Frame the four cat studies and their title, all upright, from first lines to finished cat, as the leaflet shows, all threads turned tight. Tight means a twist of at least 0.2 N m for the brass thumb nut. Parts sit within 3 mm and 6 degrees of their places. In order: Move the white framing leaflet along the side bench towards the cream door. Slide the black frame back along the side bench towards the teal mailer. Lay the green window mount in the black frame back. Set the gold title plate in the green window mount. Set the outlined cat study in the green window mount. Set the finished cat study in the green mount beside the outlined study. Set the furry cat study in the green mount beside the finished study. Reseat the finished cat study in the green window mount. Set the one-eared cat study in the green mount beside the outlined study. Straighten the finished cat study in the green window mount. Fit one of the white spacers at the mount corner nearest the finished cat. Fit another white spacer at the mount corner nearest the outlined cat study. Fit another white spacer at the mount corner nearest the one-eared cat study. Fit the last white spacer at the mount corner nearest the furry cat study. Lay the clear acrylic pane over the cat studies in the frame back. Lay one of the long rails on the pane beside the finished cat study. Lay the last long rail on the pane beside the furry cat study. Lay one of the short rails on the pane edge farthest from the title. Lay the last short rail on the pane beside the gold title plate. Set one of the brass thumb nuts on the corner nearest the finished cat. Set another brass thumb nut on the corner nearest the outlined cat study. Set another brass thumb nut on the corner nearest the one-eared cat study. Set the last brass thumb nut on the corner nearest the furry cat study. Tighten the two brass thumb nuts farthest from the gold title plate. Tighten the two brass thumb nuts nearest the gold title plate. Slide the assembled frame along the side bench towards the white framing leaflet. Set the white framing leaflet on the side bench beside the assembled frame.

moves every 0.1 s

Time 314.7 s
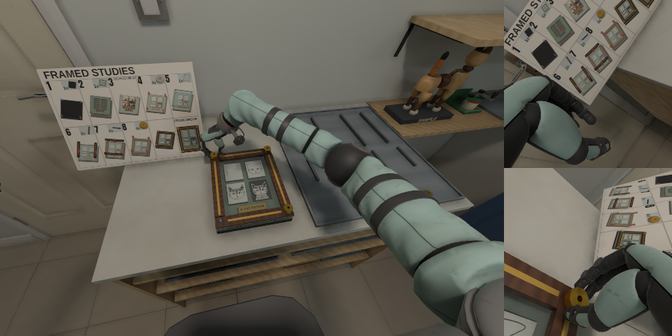C549 R472612363500600500401500514017t512522605i520552605m506551605e551572317 L373583304500600500494500400010t513477604i513444605m506464562e375513212 E488542

R502499499500529500500t501518495
R502499499500541500500t501520494i499491497m499492497
R502499499500546500500t502522493i499490496m499491496
R502499499500548501500i498489496m499490496
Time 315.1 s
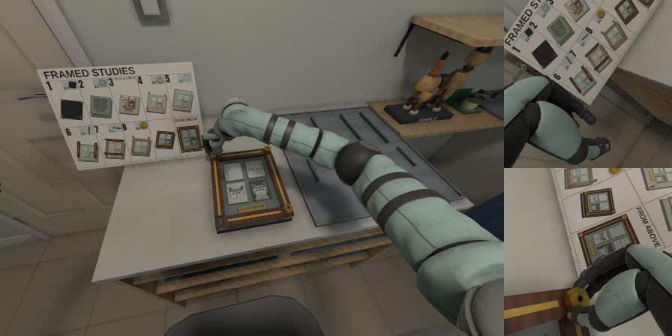C549 R472612363501600500421500562016t511523605i521552605m505552606e557571317 L372583304500600500494500400010t513477604i513444605m506464562e375513212 E488542

R502500499500548501500
R501499499500548500500t504521493
R501499499500548500500
R502499499500548500500
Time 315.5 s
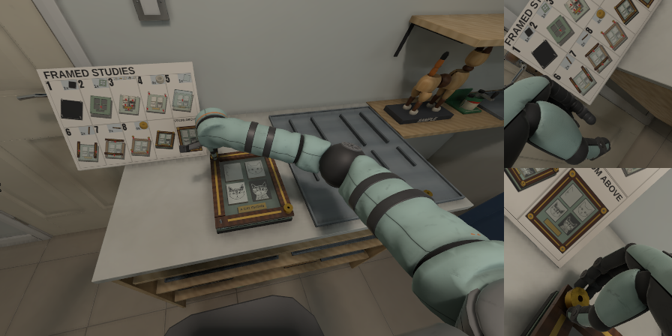C549 R472612364499600500491500600016t512523605i520552605m505552605e548572317 L373583304500600500494500400010t513477604i513444605m506464562e375513212 E488542

R502499499500548499500
R501499498500545499500
R501499498500528499500
hold
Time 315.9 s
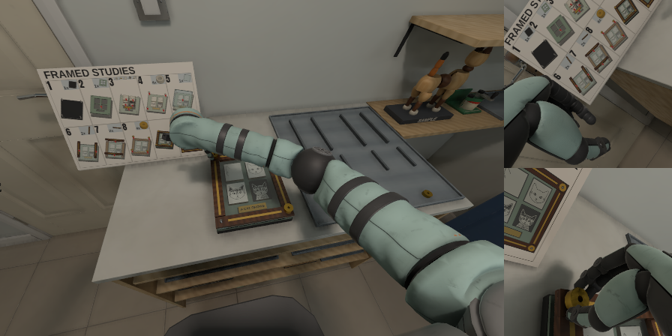C549 R473612363500600501541499591016t511523605i520552605m505551606e533572313 L373583304500600500494500400010t513477604i513444605m506464562e376513212 E488542

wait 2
Rt504516495i499492497m500493497
hold
Rt502508498i499496499m500496499
R501499499500499501500t499500500i499500500m500499500
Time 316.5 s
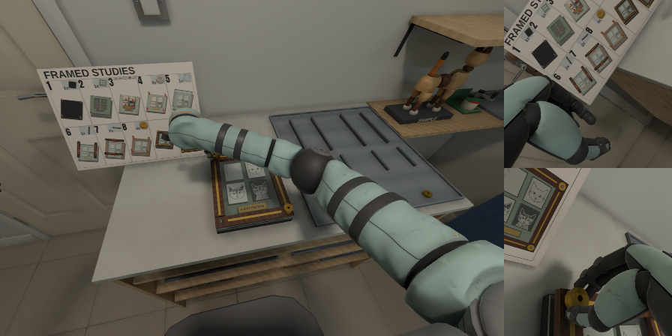C549 R473612363501600500541499591017t512523605i520552605m506552606e533572313 L373583304500600500494500400010t513477604i513444605m506464562e375513212 E488542

R501499499500498501500t499499500i500501500m500501500
R501499499500498500500t500499500i500501500m500501500
R501499498500498500500t500499500i500502500m500502500
R501498498500498500500t500498500i500503500m500503500
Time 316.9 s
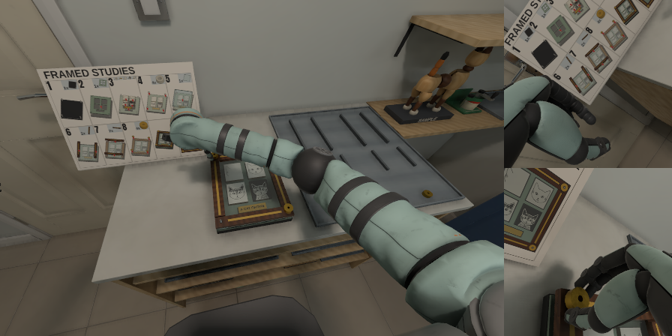C549 R473612363500600501538499592021t512520605i520554605m506554606e534572313 L373583304500600500494500400010t513477604i513444605m506464562e375513212 E488542

R503492499500498500500t500493500i500509500m500510499
R506480499t501495500m500511499
R517477496t501497500i500505500m500506500
R534483493m500501500
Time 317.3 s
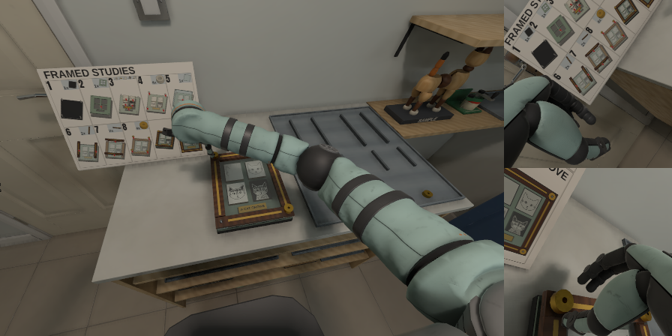C549 R476606363500600501536499593035t512516605i520562606m506564605e538572314 L373583304500600500494500400010t513477604i513444605m506464562e376513212 E488542

R547490492t500501500
R553495491499500500500e550509503
R554498491
R554499490
